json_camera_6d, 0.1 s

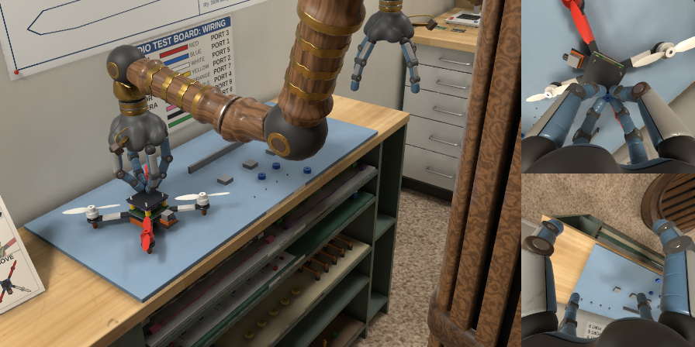R 343 -269 1546, 3 87 49, -83 30 -47, 195, tips 0 -110 179, 109 0 179, 0 109 179, -109 0 179. L -263 22 1293, 4 87 49, -83 31 -47, 16, tips 0 16 178, 17 -1 179, 0 -19 178, -18 1 179. Base. Camera 1598, -3 -87 -49
{"right": {"position": [0.343, -0.269, 1.546], "rotation": [0.554, 0.390, -0.736, -0.832, 0.296, -0.469], "gripper": 0.195, "thumb": [0.000, -0.110, 0.179], "index": [0.109, 0.000, 0.179], "middle": [0.000, 0.109, 0.179], "ring": [-0.109, 0.000, 0.179]}, "left": {"position": [-0.263, 0.022, 1.293], "rotation": [0.563, 0.386, -0.731, -0.825, 0.306, -0.475], "gripper": 0.016, "thumb": [0.000, 0.016, 0.178], "index": [0.017, -0.001, 0.179], "middle": [0.000, -0.019, 0.178], "ring": [-0.018, 0.001, 0.179]}, "base": [0.000, 0.000, 0.000]}

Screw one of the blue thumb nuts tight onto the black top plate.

{"right": {"position": [0.342, -0.269, 1.546], "rotation": [0.554, 0.391, -0.735, -0.832, 0.297, -0.469], "gripper": 0.195, "thumb": [0.000, -0.110, 0.179], "index": [0.109, 0.000, 0.179], "middle": [0.000, 0.109, 0.179], "ring": [-0.109, 0.000, 0.179]}, "left": {"position": [-0.263, 0.022, 1.293], "rotation": [0.170, 0.482, -0.860, -0.985, 0.119, -0.128], "gripper": 0.001, "thumb": [0.000, 0.010, 0.175], "index": [0.005, -0.002, 0.172], "middle": [0.000, -0.007, 0.172], "ring": [-0.005, 0.000, 0.172]}, "base": [0.000, 0.000, 0.000]}
